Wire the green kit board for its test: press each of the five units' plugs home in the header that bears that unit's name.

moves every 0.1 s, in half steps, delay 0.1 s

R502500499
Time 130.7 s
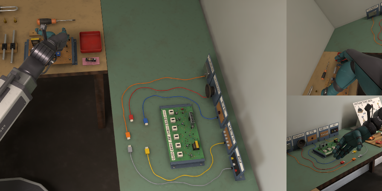C557 R422772503446533578583539541093t515490622i521603619m504605623r487605619l472601598e415752429

Rm500499500
Ri498500500m500485501r500493502l500498501
Ri496500500m500461494r500464501l501481507
Ri495500500m501443477r501442485l504457503
Rm502450466r503440464l509440482
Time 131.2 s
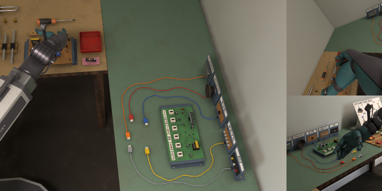C557 R422772503446533578583539541085t515490622i518603619m504577621r487582623l472590604e415752429

Rm502471471r504463462l509452467
Rm501489484r503485473
Rm501497494r501496488l502495487
Rr500499495l502499498
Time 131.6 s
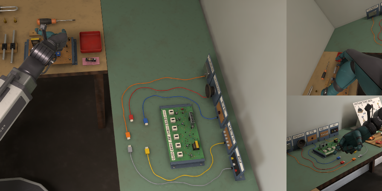C557 R422772503446533578583539541065t515490622i516603619m506537588r491532582l481533574e415752429

Rr500499497l501499497 B501505500
B502518500
Rl501500498 B504532500
B505541500
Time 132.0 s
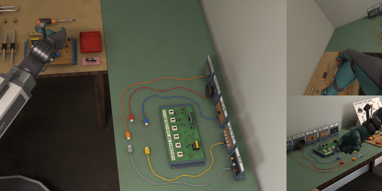C557 R421772507446533578583539541065t515490622i516603619m507537587r491531579l481532571e414752432

B505540500
B504531500
B502515500
hold
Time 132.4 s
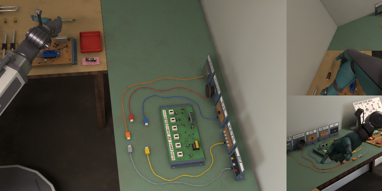C557 R415773523446533578583539541065t515490622i516603619m507537587r491531578l481532571e408752447

hold
hold
R501502504
hold
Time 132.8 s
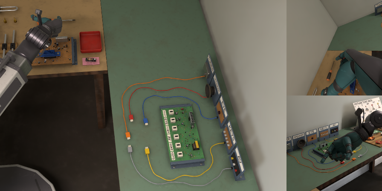C557 R415772522446533578583539541065t515490622i516603619m507537587r491531578l481532571e408752448

hold
R524488487493500496500t500502500i500499500
R547480473485498490500t500505500i499496501
R564478460477498485500t500508500i499493502
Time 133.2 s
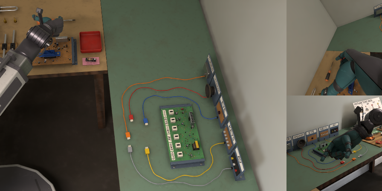C557 R418771520447537576584538539064t515491622i516602619m507537587r491531578l481532571e409750448

R572482453471498483500t500510500i500491503
R573490449468498482500t500511500i500493502
R571502448468498482500t500511500i500493502
R567514449466498482500t500511500i500492501
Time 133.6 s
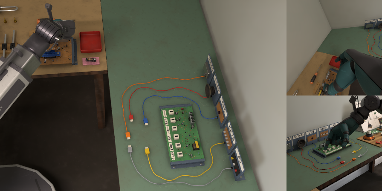C557 R434769508453561564588535532045t515505622i515592622m507537587r491531578l481532571e421738445

R565522451466498482500t500509500i500490501
R565528451466498482500t500507500i500490501
R564536452466498482500t500505500i500490501
R564542454466498482500t500504500
